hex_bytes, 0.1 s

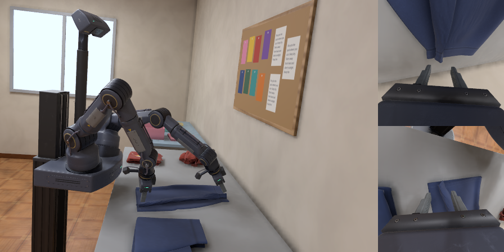R -159 560 1366, -12 89 43, -24 -45 86, 50. L 229 560 1574, 45 78 43, -26 -35 90, 50. Base. Camera 642, 2 16 99, 100 -10 0

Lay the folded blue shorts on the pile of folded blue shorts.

7E38217AB84E7FB8108B17E48257AA81E8167F28C4800800800
